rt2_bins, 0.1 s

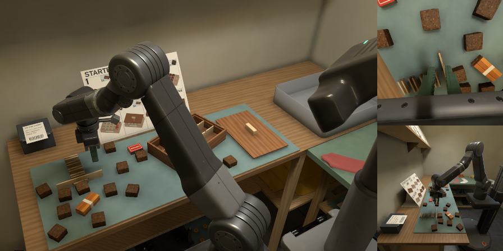R 590 215 952, 0 0 -100, -98 19 0, 18. Base. Camera -312 363 1741, 69 -40 -60, -48 -88 2

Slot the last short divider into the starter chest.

0 127 143 124 127 128 137 213 128 128 128
